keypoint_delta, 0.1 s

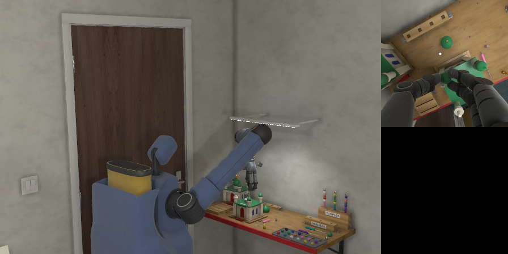R 380 877 2992, 4 100 0, 22 -1 -98, 12, tips 0 -18 176, 15 16 177, -15 17 178. Base. Camera 1049, 0 16 99, 100 1 0

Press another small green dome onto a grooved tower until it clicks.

R480497500501500488496501512t500524489i500484493m500482492 B500500500
